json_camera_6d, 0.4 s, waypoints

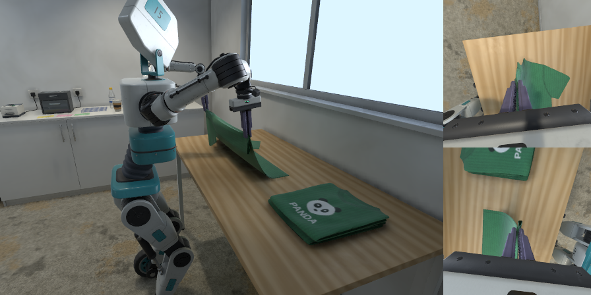R 114 -57 1112, 11 92 38, -93 23 -29, 8. L -103 -254 1661, 12 92 38, 93 -23 29, 7. Base. Camera 1338, 0 -94 -34
{"right": {"position": [0.114, -0.057, 1.112], "rotation": [0.349, 0.318, -0.882, -0.931, 0.228, -0.286], "gripper": 0.008}, "left": {"position": [-0.103, -0.254, 1.661], "rotation": [-0.351, -0.316, 0.881, 0.929, -0.234, 0.287], "gripper": 0.007}, "base": [0.000, 0.000, 0.000]}

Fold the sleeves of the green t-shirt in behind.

{"right": {"position": [0.113, -0.095, 1.077], "rotation": [0.348, 0.316, -0.883, -0.923, 0.282, -0.263], "gripper": 0.008}, "left": {"position": [-0.104, -0.294, 1.626], "rotation": [-0.350, -0.318, 0.881, 0.922, -0.284, 0.264], "gripper": 0.008}, "base": [0.000, 0.000, 0.000]}
